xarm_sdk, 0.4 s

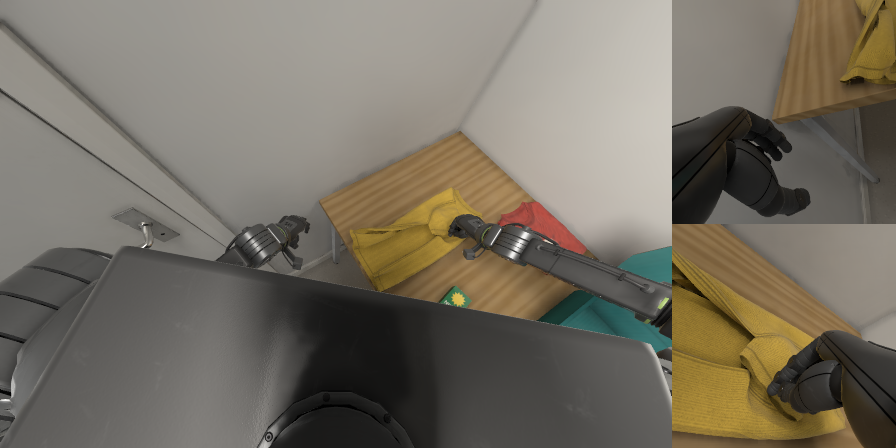R 416 -294 846, 0 0 -100, 94 35 0, 0, tips 12 46 100, 19 41 104, 3 44 105, -10 43 102, -23 44 92. L 314 151 874, 0 0 -100, -97 24 0, 39, tips 13 -13 104, 18 -65 106, 3 -65 106, -11 -66 102, -23 -67 92. Base. Camera 110 10 1477, 40 7 -91, 18 -98 0
right.set_servo_cartesian([415.6, -293.8, 846.3, 179.8, 0.1, 110.6])
right.set_gripper_position(0)
right.move_thumb(11.6, 46.2, 100.4)
right.move_index(18.5, 40.9, 104.5)
right.move_middle(2.7, 44.3, 105.2)
right.move_ring(-10.3, 43.0, 102.1)
right.move_little(-23.3, 43.9, 91.9)
left.set_servo_cartesian([314.0, 151.4, 873.9, -179.9, 0.0, -104.0])
left.set_gripper_position(413)
left.move_thumb(12.5, -13.5, 104.4)
left.move_index(18.1, -65.2, 105.7)
left.move_middle(3.3, -65.2, 105.6)
left.move_ring(-10.6, -65.5, 102.2)
left.move_little(-23.4, -66.9, 92.1)
base.move(0.0, 0.0, 0.0)

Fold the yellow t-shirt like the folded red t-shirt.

right.set_servo_cartesian([409.7, -289.1, 869.1, 179.9, 0.0, 110.6])
right.set_gripper_position(56)
right.move_thumb(11.6, 30.2, 103.4)
right.move_index(19.3, 48.2, 106.7)
right.move_middle(2.7, 48.3, 105.2)
right.move_ring(-10.3, 48.0, 102.2)
right.move_little(-23.3, 49.8, 91.9)
left.set_servo_cartesian([313.6, 151.4, 874.0, -179.9, -0.1, -104.0])
left.set_gripper_position(412)
left.move_thumb(12.6, -13.8, 104.4)
left.move_index(18.0, -64.7, 105.7)
left.move_middle(3.3, -65.3, 105.6)
left.move_little(-23.3, -66.4, 92.1)
